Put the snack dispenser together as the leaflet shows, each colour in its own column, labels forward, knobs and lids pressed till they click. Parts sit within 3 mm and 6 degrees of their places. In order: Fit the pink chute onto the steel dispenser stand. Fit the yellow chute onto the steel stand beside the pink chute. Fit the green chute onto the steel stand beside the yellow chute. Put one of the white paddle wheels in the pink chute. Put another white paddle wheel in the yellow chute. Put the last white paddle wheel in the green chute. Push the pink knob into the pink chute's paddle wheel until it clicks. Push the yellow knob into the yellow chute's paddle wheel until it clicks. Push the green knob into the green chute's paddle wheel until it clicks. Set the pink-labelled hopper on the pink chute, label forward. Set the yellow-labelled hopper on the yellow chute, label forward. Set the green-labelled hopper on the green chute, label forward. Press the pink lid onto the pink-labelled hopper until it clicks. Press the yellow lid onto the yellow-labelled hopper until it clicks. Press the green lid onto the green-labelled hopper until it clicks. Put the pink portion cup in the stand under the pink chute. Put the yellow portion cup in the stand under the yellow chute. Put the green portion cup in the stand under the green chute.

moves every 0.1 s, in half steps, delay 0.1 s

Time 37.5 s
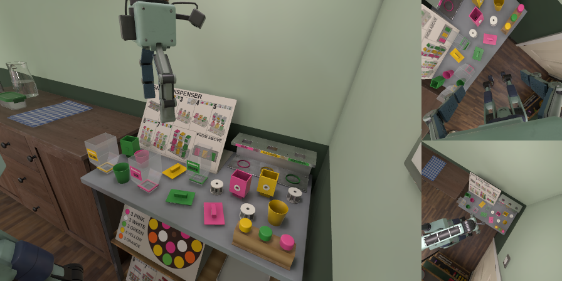C528 R473537355500600500546500411138e401437317

hold
B501499502
B503495507
B505491513
B508486520
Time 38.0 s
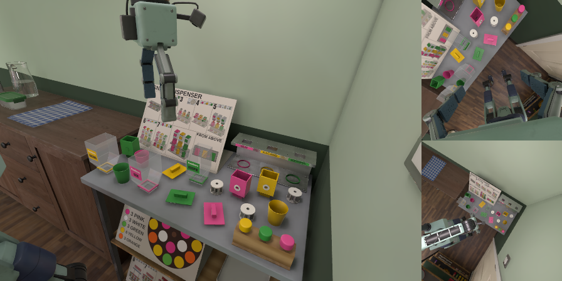C528 R474537356500600500547500412138e402437316

B511482527
B513477533
B515474538
B518471542
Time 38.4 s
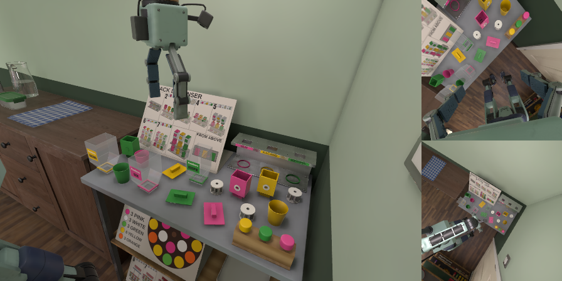C528 R478537359500600500555500417138e410437313

B520468547
B521466549
B521465552
B522465553
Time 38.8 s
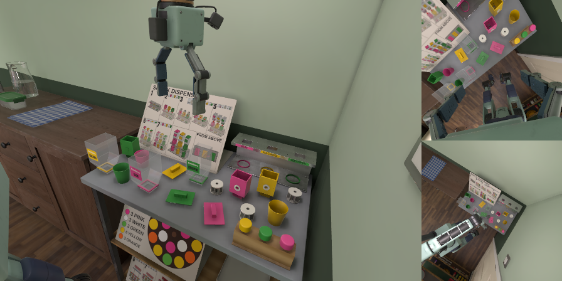C528 R485537366500600500569500427138e424437310

B523464555
B523463554
B522464553
B521466550
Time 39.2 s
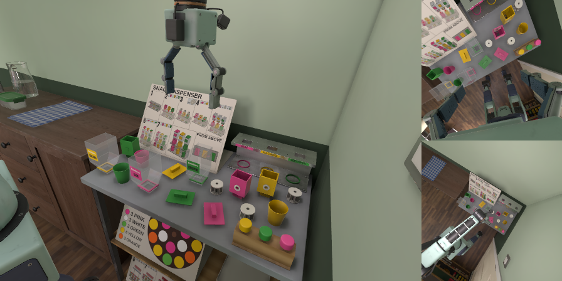C528 R490537374500600500578500438138e439437309

B520468548
B518471544
B516474539
B514477534
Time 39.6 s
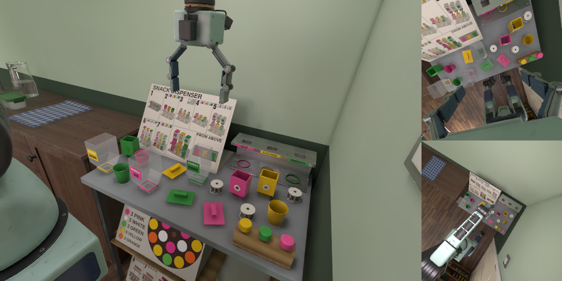C528 R493537381500600500586500449138e452437310

B512480529
B509484523
B506489516
B503493510
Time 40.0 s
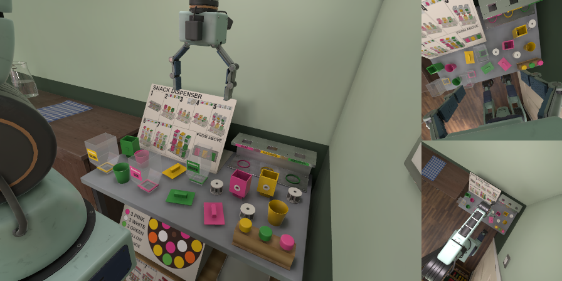C528 R495537385500600500589500455138e458437311

hold
hold
hold
hold
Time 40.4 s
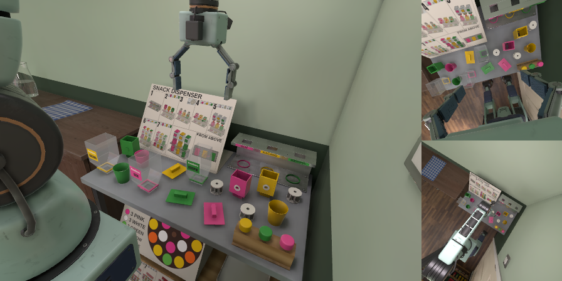C528 R494537385500600500590500456138e459437311

hold
R520504500502500498460
R540510498504502496460
R559528498508504497460
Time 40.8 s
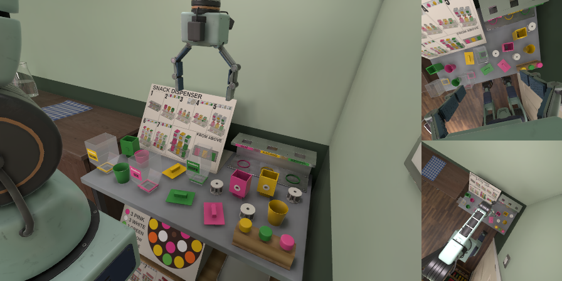C528 R500538385502600502589499455121e460437312

R565548497511504495460
R561566497513504491460
R553576496513504491500
R549580495515504492500
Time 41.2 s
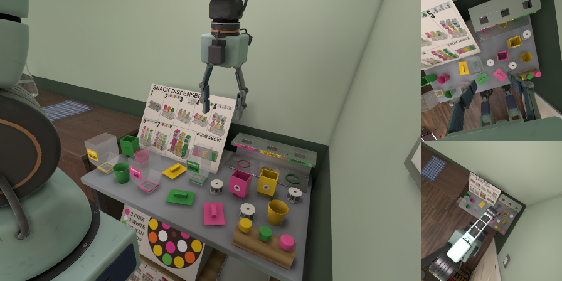C528 R512551385506599510588500453074e465438315

R549582497515504490500
R547584497515506490500
R545584497513506491500
R538586498513504491500
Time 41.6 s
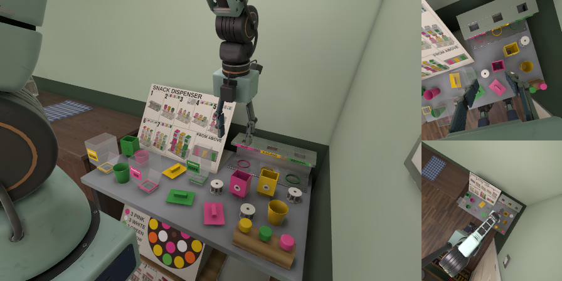C528 R522569385512597520586500449074e474442320

R530588501513504491500
R520586502511504493500
R514580504509502495500
R506562503507502495500
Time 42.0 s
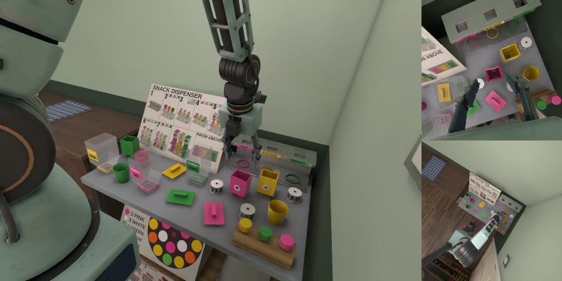C528 R527588385516595527585501447074e486449327

R502542502
R500522500502500498500
hold
hold
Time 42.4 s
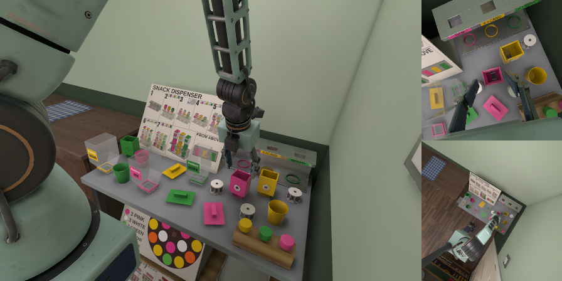C528 R528593385518594529585500447074e489452329

hold
R502512504
R503526506
R505542509
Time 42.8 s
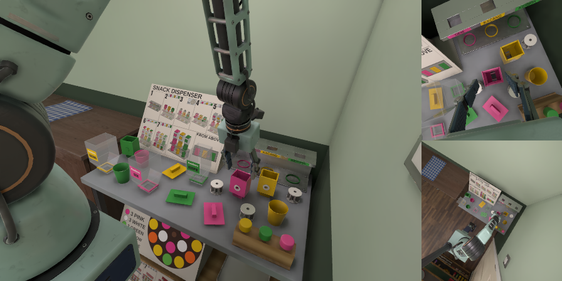C528 R528596386518594529585500447074e490454331

R507548509500502498500
R506538505
R502520502
R502508500
